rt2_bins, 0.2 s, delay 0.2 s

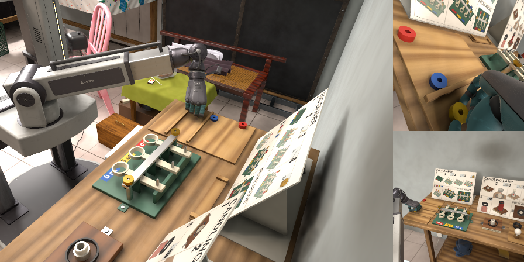R 557 332 5, 0 1 -100, 60 -80 0, 11, tips 17 26 104, 18 68 105, 7 36 86, -8 31 78, -18 32 70. Base. Camera 1022 -488 658, -39 69 -61, 83 55 9

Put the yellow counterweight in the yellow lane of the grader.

0 128 127 142 128 128 128 255 128 130 127 128 126 128 128 127 125 128 127 126 129 128 126 128 128 128
